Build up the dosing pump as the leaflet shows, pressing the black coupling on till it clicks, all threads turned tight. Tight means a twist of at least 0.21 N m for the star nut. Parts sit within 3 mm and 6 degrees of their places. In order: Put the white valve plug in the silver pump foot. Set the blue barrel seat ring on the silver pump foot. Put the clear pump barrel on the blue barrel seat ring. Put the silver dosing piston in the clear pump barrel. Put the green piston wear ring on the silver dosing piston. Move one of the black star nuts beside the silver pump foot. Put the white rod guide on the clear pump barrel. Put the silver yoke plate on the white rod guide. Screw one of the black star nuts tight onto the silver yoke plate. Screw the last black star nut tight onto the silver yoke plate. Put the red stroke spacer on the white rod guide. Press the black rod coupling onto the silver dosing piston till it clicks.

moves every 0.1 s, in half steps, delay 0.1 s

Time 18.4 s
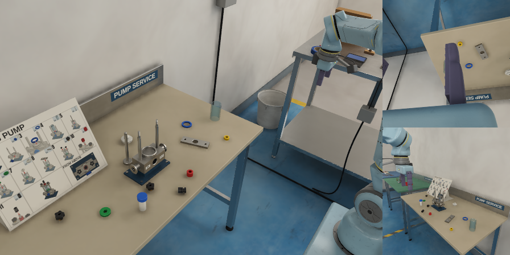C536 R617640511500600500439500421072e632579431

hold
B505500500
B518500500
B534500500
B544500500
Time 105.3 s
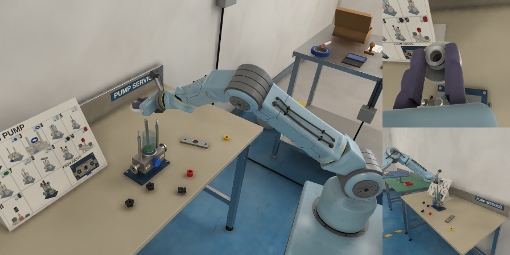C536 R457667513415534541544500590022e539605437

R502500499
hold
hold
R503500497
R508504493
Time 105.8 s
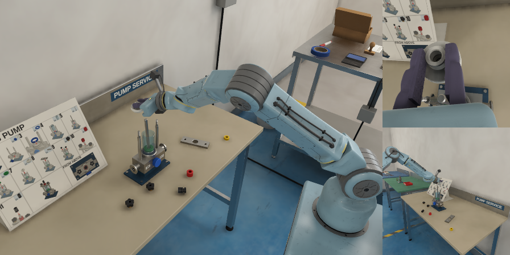C536 R457667512415534541543500590022e539605436

R514506488501500497500
R521508483
R523510478500500496500
R523510478
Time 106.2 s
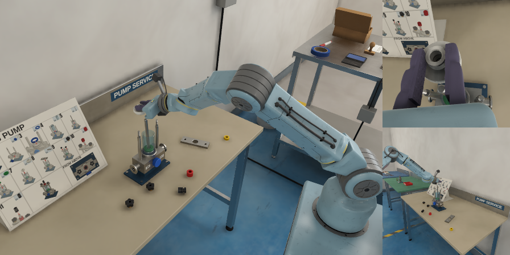C536 R461668510416535541543499590022e539604433

R519512483501502497500
R513512490
R505514496
R502516499
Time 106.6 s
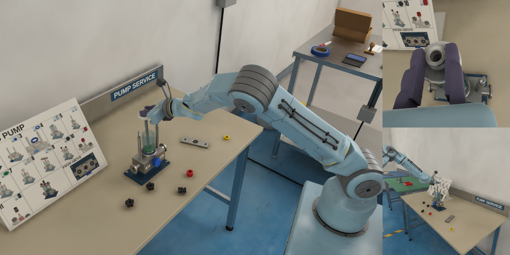C536 R465670506417536542544498590022e540603430

R502514499
R502510499
R500506500
hold
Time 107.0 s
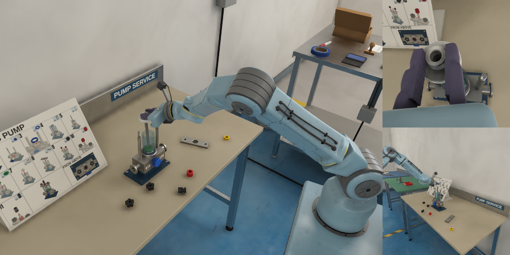C536 R465673506417536542544498590022e539604430

hold
R502500499
R503510501
R505520502498500501500
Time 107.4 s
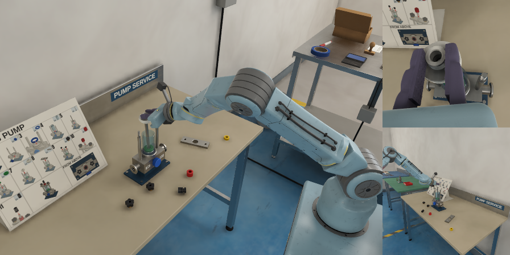C536 R465674506417536542544498590022e538605430

R508534503499498503500
R510542504499498503500
R508548503499500503500
R505550502
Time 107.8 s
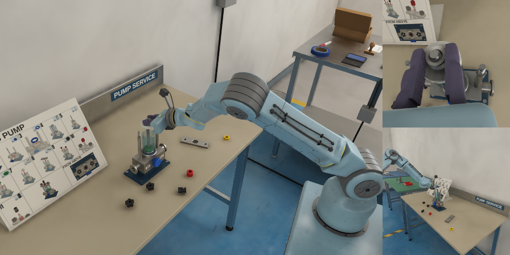C536 R467681507416536541543499590022e536609432

R503544501
R502532499
R502518499
R500510500
